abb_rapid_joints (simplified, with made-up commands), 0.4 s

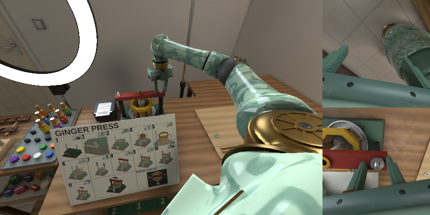R joints 81 61 -69 78 122 -119 76, 510 -454 1047, 0 0 -100, -35 -94 0, 40. L joints -36 64 -18 131 52 -78 71, 154 337 781, -1 0 -100, 0 -100 0, 110. Torso joints 379. Base. Head -45 41. Camera 111 -59 1423, 53 -53 -66, -71 -71 0
T_ROB_R: MoveAbsJ [81.1,61.0,-69.5,77.8,121.8,-118.6,75.9], v10, fine, tool0;
T_ROB_R: g_MoveTo 39.7;
T_ROB_L: MoveAbsJ [-35.6,63.9,-17.7,130.8,52.0,-77.7,70.8], v10, fine, tool0;
T_ROB_L: g_MoveTo 110.0;
Set_torso [379.0];
Set_base [0.0,0.0,0.0];
Set_head [-45.1,41.5];

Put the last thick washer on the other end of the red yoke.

T_ROB_R: MoveAbsJ [82.4,62.9,-69.8,81.0,123.9,-120.4,78.3], v40, fine, tool0;
T_ROB_R: g_MoveTo 39.8;
T_ROB_L: MoveAbsJ [-35.7,64.0,-17.7,130.8,51.9,-77.7,70.8], v10, fine, tool0;
Set_base [0.1,0.0,0.0];
